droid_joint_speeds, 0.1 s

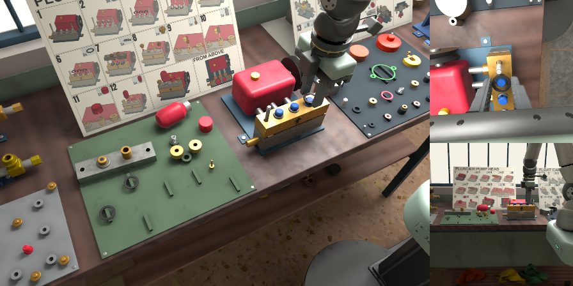R joints 37 18 -36 128 17 38 -85, 174 -355 106, 0 0 -100, 0 100 0, 30. Torso joints 531. Camera 587 5 621, -28 -53 -80, -89 45 1

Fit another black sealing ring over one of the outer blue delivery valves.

[0.03, 0.04, 0.03, 0.02, 0.04, -0.05, -0.04, 0.75, 0.000]
